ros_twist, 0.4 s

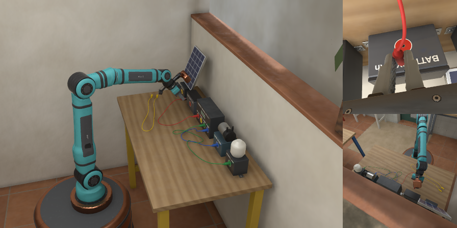R 751 152 104, 59 -4 -81, 6 100 0, 13. Camera -124 -1748 1248, 33 79 -52, 92 -39 0

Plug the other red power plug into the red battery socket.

twist: {linear: {x: 0.004, y: 0.006, z: -0.001}, angular: {x: 0.00, y: -0.01, z: -0.05}}
gripper: {position: 0.000}
